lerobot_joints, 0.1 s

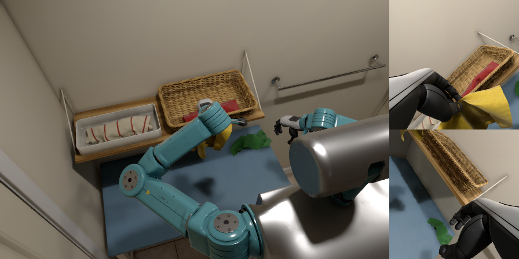R joints 40 44 -52 125 35 -80 44, 417 -153 432, 0 0 -100, 95 33 0, 44, tips 15 17 124, 21 76 125, 4 77 125. L joints 68 39 -45 131 47 -110 62, 429 166 625, 15 0 -99, -99 3 -15, 0, tips 16 -42 122, 22 -57 124, 3 -56 124. Torso joints 601. Base. Camera -164 346 1386, 60 -14 -79, -27 -96 -3
{"right_j1.pos": 40.3, "right_j2.pos": 44.4, "right_j3.pos": -51.7, "right_j4.pos": 125.4, "right_j5.pos": 35.2, "right_j6.pos": -80.4, "right_j7.pos": 43.8, "right_grip.pos": 46, "right_thumb_x.pos": 14.9, "right_thumb_y.pos": 17.5, "right_thumb_z.pos": 123.9, "right_index_x.pos": 21.4, "right_index_y.pos": 76.4, "right_index_z.pos": 125.4, "right_middle_x.pos": 3.9, "right_middle_y.pos": 76.6, "right_middle_z.pos": 125.4, "left_j1.pos": 67.6, "left_j2.pos": 38.6, "left_j3.pos": -45.4, "left_j4.pos": 131.3, "left_j5.pos": 46.6, "left_j6.pos": -110.3, "left_j7.pos": 62.1, "left_grip.pos": 0, "left_thumb_x.pos": 16.1, "left_thumb_y.pos": -42.2, "left_thumb_z.pos": 122.4, "left_index_x.pos": 21.6, "left_index_y.pos": -56.7, "left_index_z.pos": 124.4, "left_middle_x.pos": 3.2, "left_middle_y.pos": -55.6, "left_middle_z.pos": 123.8, "t1.pos": 601.3, "forward.pos": 0.0, "left.pos": 0.0, "turn_left.pos": 0.0}

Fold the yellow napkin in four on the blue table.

{"right_j1.pos": 40.2, "right_j2.pos": 44.4, "right_j3.pos": -51.7, "right_j4.pos": 125.4, "right_j5.pos": 35.2, "right_j6.pos": -80.3, "right_j7.pos": 43.8, "right_grip.pos": 46, "right_thumb_x.pos": 15.0, "right_thumb_y.pos": 17.3, "right_thumb_z.pos": 123.9, "right_index_x.pos": 21.3, "right_index_y.pos": 76.5, "right_index_z.pos": 125.4, "right_middle_x.pos": 3.9, "right_middle_y.pos": 76.7, "right_middle_z.pos": 125.4, "left_j1.pos": 73.2, "left_j2.pos": 39.6, "left_j3.pos": -48.2, "left_j4.pos": 128.8, "left_j5.pos": 49.8, "left_j6.pos": -108.9, "left_j7.pos": 63.4, "left_grip.pos": 0, "left_thumb_x.pos": 19.6, "left_thumb_y.pos": -72.2, "left_thumb_z.pos": 105.3, "left_index_x.pos": 19.5, "left_index_y.pos": -35.0, "left_index_z.pos": 114.0, "left_middle_x.pos": 4.5, "left_middle_y.pos": -46.4, "left_middle_z.pos": 119.0, "t1.pos": 602.0, "forward.pos": -0.1, "left.pos": 0.0, "turn_left.pos": 0.0}
